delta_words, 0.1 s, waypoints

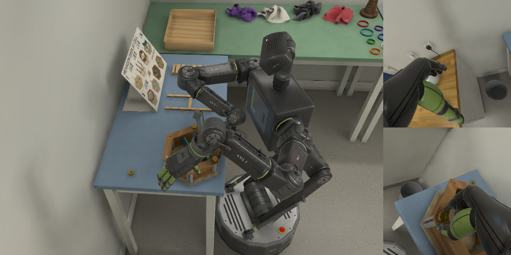R 64 1242 927, 1 100 0, -91 0 -42, 16, tips 17 24 125, 15 66 126, 7 45 69, -10 42 62, -22 41 56. L -64 920 618, 1 100 0, 97 -1 26, 96, tips 15 12 123, 21 -106 124, 4 -106 125, -13 -107 122, -28 -104 102. Base. Camera 2207, -2 75 67, 100 3 0

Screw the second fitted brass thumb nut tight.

R up 1 tipaway 0 close 2t487502500i512498500m500500500r500500498l500500499 L away 1 tipleft 1 B500500500
